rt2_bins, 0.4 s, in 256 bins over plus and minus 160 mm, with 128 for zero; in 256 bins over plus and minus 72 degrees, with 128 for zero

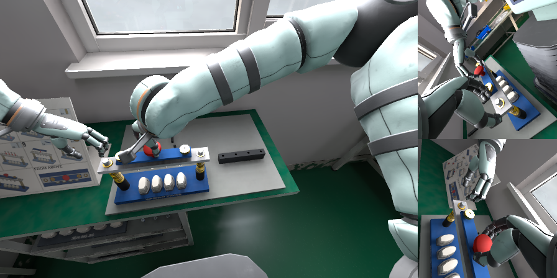R 422 86 221, -1 0 -100, 82 57 0, 36, tips 13 15 104, 20 63 105, 5 65 105. L 425 229 222, 0 0 -100, -8 100 0, 39, tips 13 -14 104, 20 -65 105, 5 -65 106. Base. Head -9 41. Camera 150 -11 551, 64 -12 -76, -16 -99 2

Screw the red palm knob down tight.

0 128 130 128 128 128 45 188 128 128 128 128 128 128 128 128 128 128 128 128 128 128 128 132 128 128 128 128 128 128 128 128 128 128 128 128 128 128
